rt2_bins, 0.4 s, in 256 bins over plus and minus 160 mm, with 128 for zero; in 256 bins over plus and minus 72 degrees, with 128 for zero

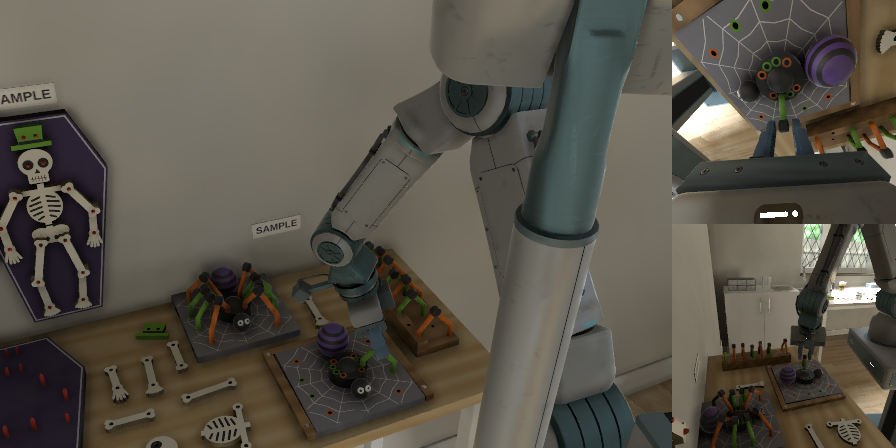R 419 116 76, -3 -32 -95, 100 -8 0, 23. Base. Camera -430 365 846, 83 -17 -52, -18 -98 2

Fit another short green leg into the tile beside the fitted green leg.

0 128 128 131 128 128 128 191 128 128 128
